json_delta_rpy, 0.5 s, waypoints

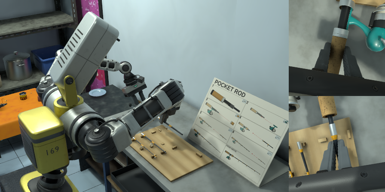R 509 92 71, -3 34 -94, 100 -2 -4, 7. L 511 270 73, 19 -39 -90, -98 1 -21, 25. Base. Camera -353 -1099 936, 48 75 -45, 83 -55 -3

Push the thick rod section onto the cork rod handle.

{"right": {"position": {"x": -0.3, "y": -2.4, "z": 0.1}, "rotation": {"roll": 0.0, "pitch": 0.0, "yaw": -0.1}, "grip": 0.23}, "left": {"position": {"x": -0.1, "y": 1.7, "z": 0.7}, "rotation": {"roll": -0.4, "pitch": 0.0, "yaw": 0.1}, "grip": 0.00}}
